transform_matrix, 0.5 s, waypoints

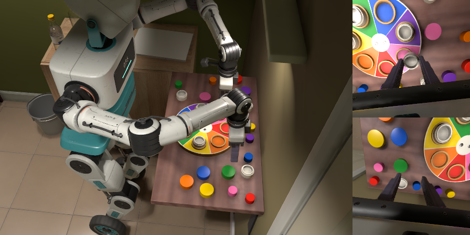R 572 -144 90, 8 1 -100, -11 99 0, 58. L 495 93 71, -1 0 -100, -12 99 0, 45. Base. Camera 527 -854 1094, -14 62 -77, 97 22 0
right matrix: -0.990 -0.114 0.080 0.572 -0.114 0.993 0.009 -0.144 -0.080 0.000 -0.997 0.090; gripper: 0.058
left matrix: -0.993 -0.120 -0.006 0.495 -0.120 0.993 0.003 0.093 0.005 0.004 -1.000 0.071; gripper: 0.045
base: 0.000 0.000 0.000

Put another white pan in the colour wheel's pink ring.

right matrix: -0.986 -0.114 0.123 0.632 -0.114 0.993 0.009 -0.168 -0.123 -0.005 -0.992 0.061
left matrix: -0.993 -0.120 0.002 0.493 -0.120 0.993 0.000 0.072 -0.002 0.000 -1.000 0.064; gripper: 0.037
